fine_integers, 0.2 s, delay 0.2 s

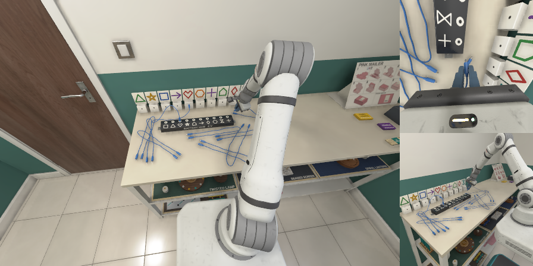R 680 -153 92, 40 2 -92, 89 24 40, 10. Base. Camera 1 143 687, 64 -6 -76, -9 -100 0
68013,-15308,9158,17189,22123,3842,1024,0,0,0

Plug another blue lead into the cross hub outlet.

67473,-12987,10317,10857,23562,1727,7,7,0,-1
